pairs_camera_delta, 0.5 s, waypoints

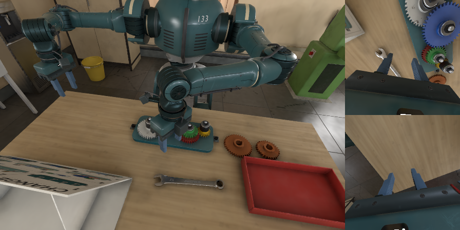R -398 -98 635, -3 72 70, -40 63 -66, 46. L -5 82 508, -3 71 70, 71 -48 52, 52. Base. Camera 502, 3 -72 -69

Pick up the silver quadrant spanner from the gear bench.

R: position x=+0 y=+0 z=+0 | L: position x=+52 y=+71 z=-42 rotation rx=+1.1 ry=-27.6 rz=-27.2 | base forward=+0 left=+0 turn_left=+0.0
